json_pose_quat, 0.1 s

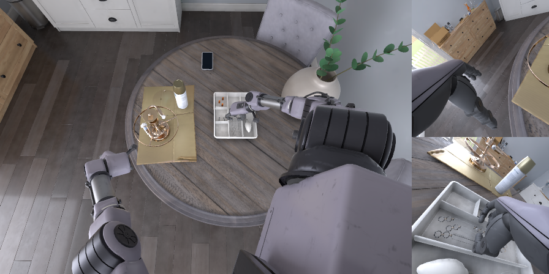R 235 -567 37, -1 -1 -100, 98 21 -1, 13, tips 15 27 109, 23 66 109, 5 44 74, -11 40 66, -27 38 59. L 618 -83 171, 0 0 -100, -100 0 0, 96, tips 15 12 123, 26 -105 124, 5 -106 125, -16 -106 122, -40 -102 103. Base. Camera 183 -52 983, 15 -34 -93, -91 -41 0
{"right": {"position": [0.235, -0.567, 0.037], "rotation": [0.001, -0.630, -0.777, 0.004], "gripper": 0.013, "thumb": [0.015, 0.027, 0.109], "index": [0.023, 0.066, 0.109], "middle": [0.005, 0.044, 0.074], "ring": [-0.011, 0.040, 0.066], "little": [-0.027, 0.038, 0.059]}, "left": {"position": [0.618, -0.083, 0.171], "rotation": [0.000, 0.707, -0.707, 0.000], "gripper": 0.096, "thumb": [0.015, 0.012, 0.123], "index": [0.026, -0.105, 0.124], "middle": [0.005, -0.106, 0.125], "ring": [-0.016, -0.106, 0.122], "little": [-0.040, -0.102, 0.103]}, "base": [0.000, 0.000, 0.000]}

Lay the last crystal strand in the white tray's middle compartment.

{"right": {"position": [0.235, -0.569, 0.060]}, "left": {"position": [0.618, -0.084, 0.171]}}
